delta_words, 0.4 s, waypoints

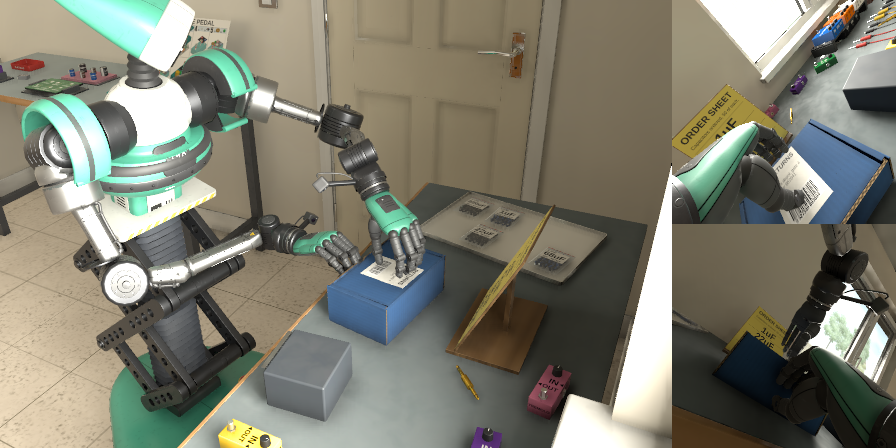R 7 756 1124, 64 59 -49, 47 -81 -36, 17, tips 15 32 125, 21 62 125, 4 65 127, -12 63 122, -27 65 109. L 80 687 1039, 8 99 -13, -53 15 84, 56, tips 16 -6 125, 21 -77 125, 4 -77 125, -12 -78 121, -27 -80 109. Base. Camera 1598, -2 49 87, 100 4 0

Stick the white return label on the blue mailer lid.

R up 1 tipaway 0 close 1t500500500i500500500m500499499r500500500l500500500 L right 34 down 3 near 47 tipaway 0 close 9t498490499i500500500m500501500r500500500l500500500 B500500500
